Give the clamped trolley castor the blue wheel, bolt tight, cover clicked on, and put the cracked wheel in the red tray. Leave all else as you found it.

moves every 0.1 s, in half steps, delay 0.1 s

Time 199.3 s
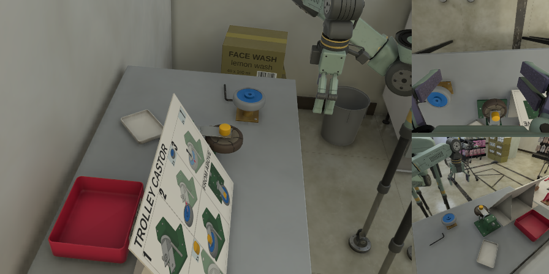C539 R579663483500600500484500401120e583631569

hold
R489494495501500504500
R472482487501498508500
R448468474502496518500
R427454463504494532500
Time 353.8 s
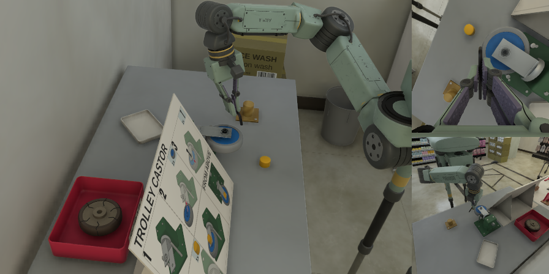C539 R523677494525596490412518457005e589640535

B517462500
B517460500
B518457500
B519456500
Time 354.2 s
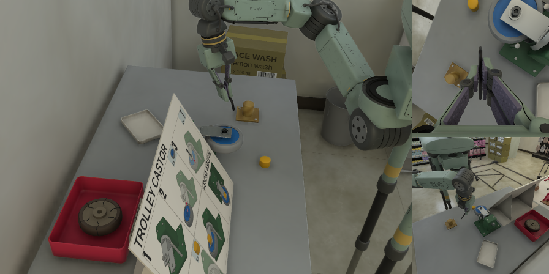C539 R519677511525596490412518457005e584640552

B520455500
B520454500
B520453500
B520454500
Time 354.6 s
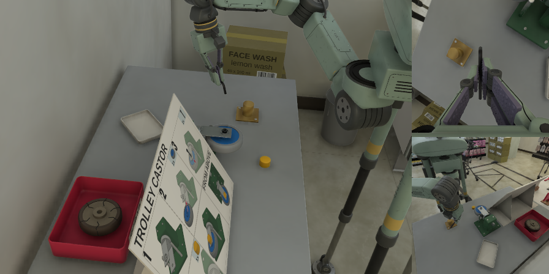C539 R514677532525596490412518457005e579640572

B520455500
B519456500
B518457500
B518458500
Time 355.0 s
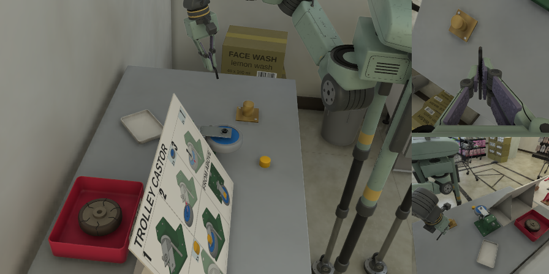C539 R509677551525596490412518457005e574640592

B517461500
B517462500
B515465500
B514468500
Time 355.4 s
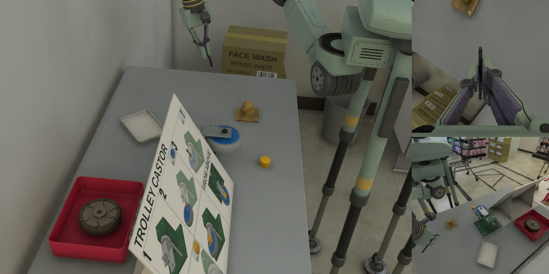C539 R504677570525596489412518457005e570640609

B512472500
B511475500
B509480500
B507483500
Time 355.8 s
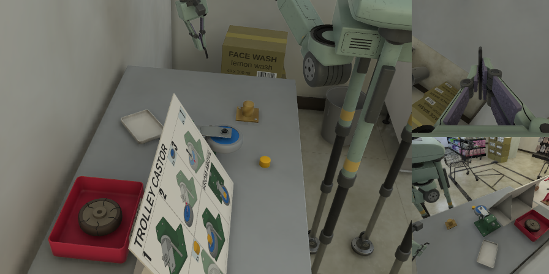C539 R502677579525596489412518457005e567640620

B505488500
B503492500
B502496500
hold
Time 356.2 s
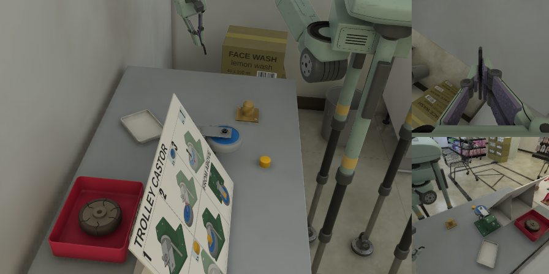C539 R501677583525596489412518457005e566640624

hold
R511508489501504496500
R527518472505508491500
R548526450510514483500
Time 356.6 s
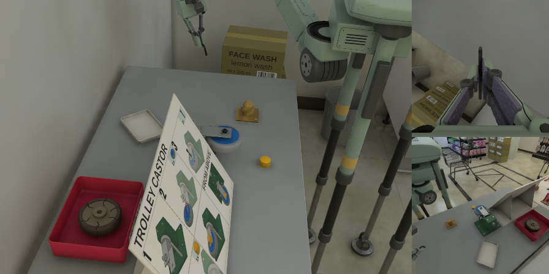C539 R503679581527596490411521460005e567639624

R566530431515522472500
R578536417520530463500e481464476
R580544415525534459500e470460470
R570560429525532461500e455496479
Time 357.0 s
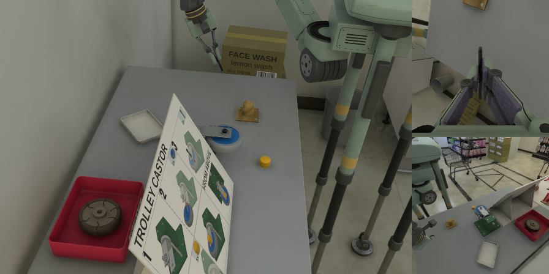C539 R520688563551586498414550485005e563633620

R550574449522526469500e449536494
R529576472514516480500e458542499
R510562487509508489500
R503542496503504496500
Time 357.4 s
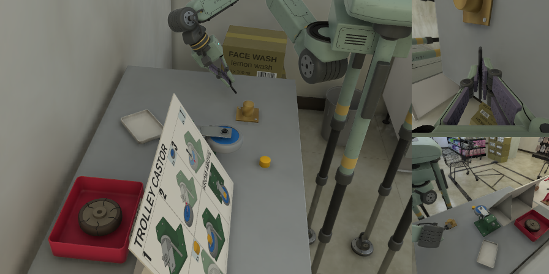C539 R526701558561579500421561499005e554639618

R500528498
R492516501499500504500
R488508500499500506500
R488504500500500512500
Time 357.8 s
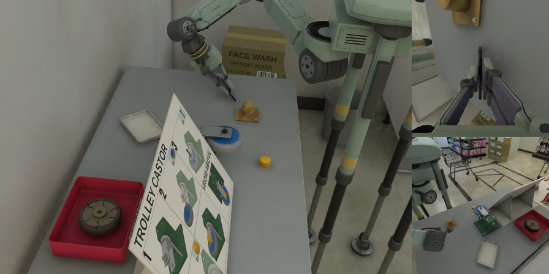C539 R524705558560580500420560500005e553641619

R492504501501500520500
R494508501502500530500
R496510501502502534500
R496512501503502538500e549504522
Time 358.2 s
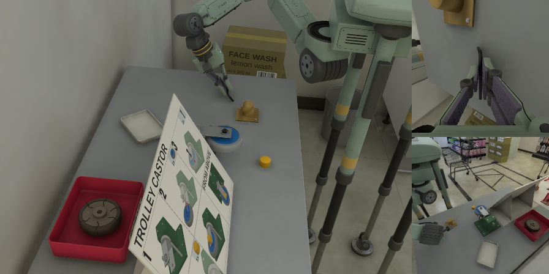C539 R523705558546589499411546499005e560639621

R498514500503500540500e550524530
R500514502503500540500e552524528
R502514502501500538500e559510523
R504514501501500538500e561506517
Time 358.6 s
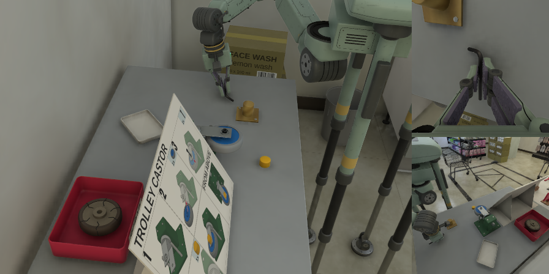C539 R523707558520598500402520500006e570643627

R504512499502500534500
R502508500501500524500
R502508500500500514500
R502508500501500508500
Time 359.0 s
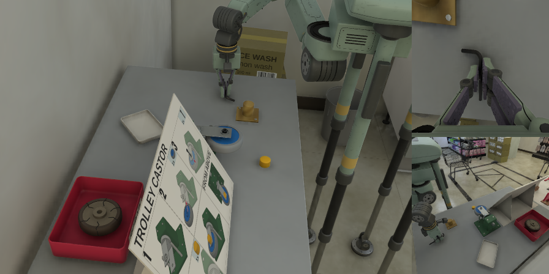C539 R523709558500600499400500500005e579644629

R502506500502500502510
R502506500502500500509
hold
hold
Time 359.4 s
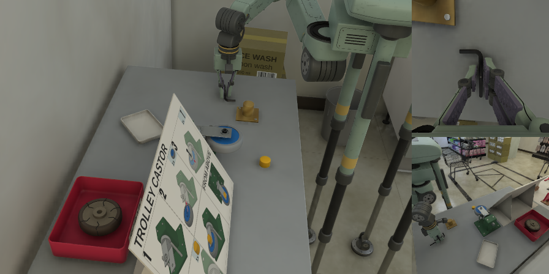C539 R524709558500600500400500500015e580644629

hold
hold
R498482500500496500533
R497462494500488500500
R495444476502472498500
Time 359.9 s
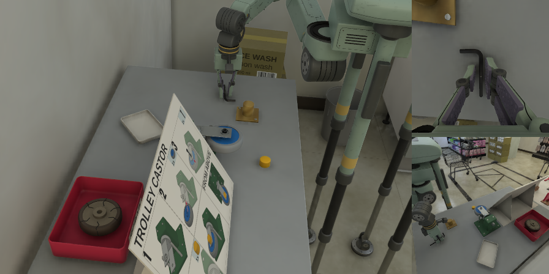C539 R523707558500600500400500498017e579643629

R496438454503454494500
R505442429501442492500
R521458409499438492500
R535472391495434495500
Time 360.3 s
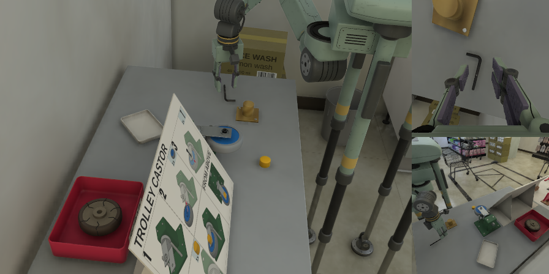C539 R524695547503600502406504465048e565639623

R545486379491436495500
R551496375492442497500e377514437
R552504372492446499500e373514419
R548510373492450501500e377510401
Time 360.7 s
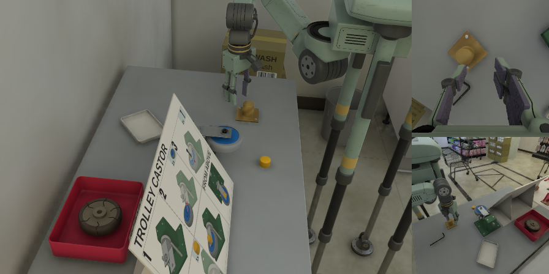C539 R534692522505600500430504428048e540639609

R546512373492452503500e380514380
R542516370495452505500e390508363
R534520371497454504500e400520345
R528522373499456506500e417520341
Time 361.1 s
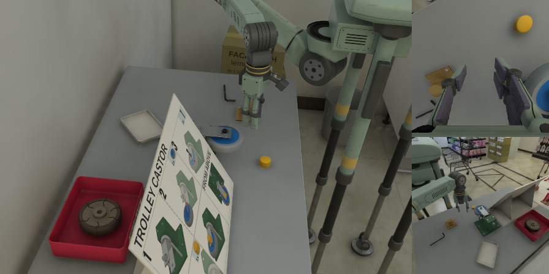C539 R543695496503600498460500409048e518641581

R520524387501458506500
R510524422501468504500
R504522455500476502500
R500514482498488502500
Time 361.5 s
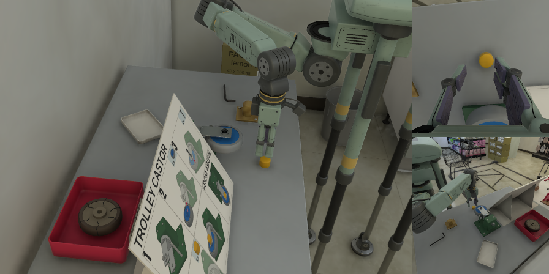C539 R547699476501600500486500401048e510643558

hold
hold
R498500500500500500500
hold
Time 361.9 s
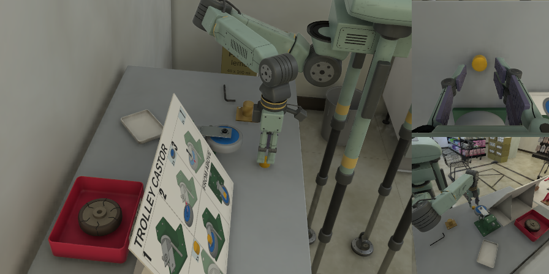C539 R547701475500600500489500401048e510643557

R500504500
R502518500
R504534501
R504540501
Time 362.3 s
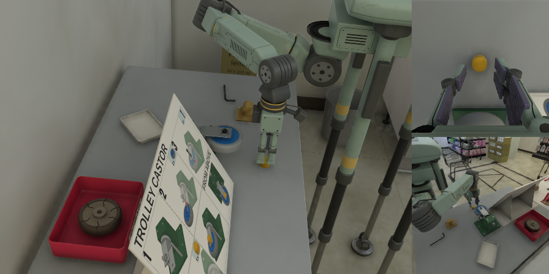C539 R547703475500600500489500401048e509644557

R502534502
R500518500
hold
R500500500
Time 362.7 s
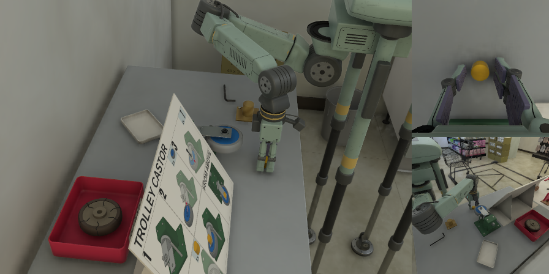C539 R548709475500600500489500401048e509646557

R500500500500500500460
R500500500500500500460
R500500500500500500460
R500500500500500500460
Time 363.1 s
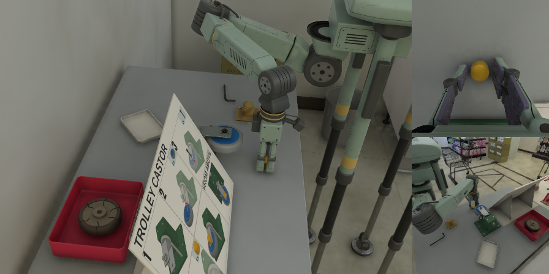C539 R548709475500600500489500401032e509646557

R500500500500500500464
hold
hold
hold
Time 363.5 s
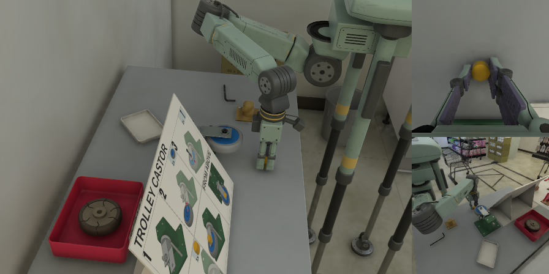C539 R548709475500600500489500401028e509646557

hold
hold
R500484500
R498462500
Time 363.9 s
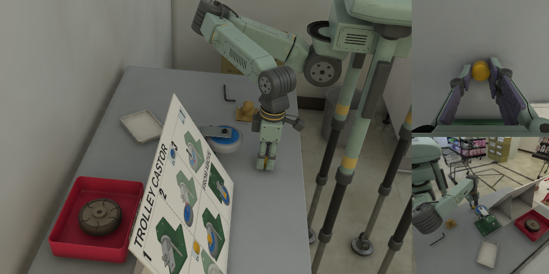C539 R548708475500600500489500401028e509646557

R487434506
R473412509502500502500
R451398512509500505500
R431390513513500506500
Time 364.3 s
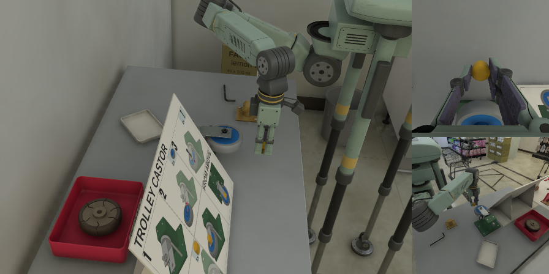C539 R542690476498600502489502401028e512639560

R419404510513500504500
R410422507510500503500
R416466505500500498500
R430506503489500495500
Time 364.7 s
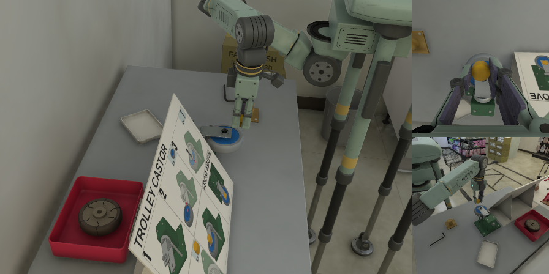C539 R525675478498600507489507401028e514635561

R454532504487500496500
R478538501490500497500
R494526499
hold
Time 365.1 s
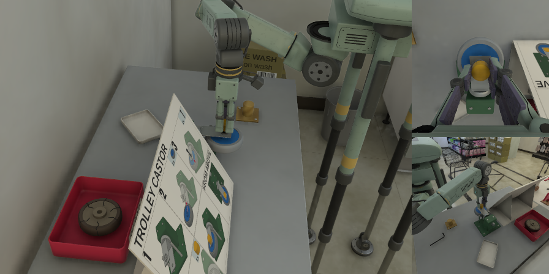C539 R519681478500600500489500401028e512642566

hold
hold
R500506502
R502512502
R502514502
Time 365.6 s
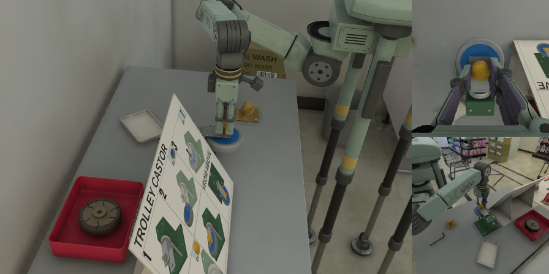C539 R519683478500600500489500401028e512643566

R500510500
hold
R500502500
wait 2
R500506500
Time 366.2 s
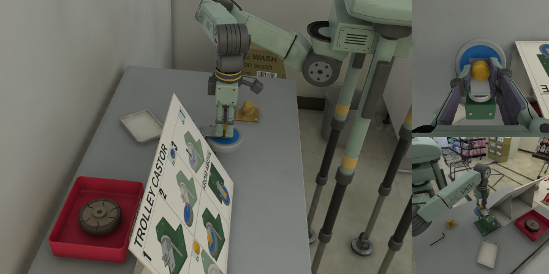C539 R519684478500600500489500401028e511644566

R500510500
R500516500
R500520500
R500524500
R498528500
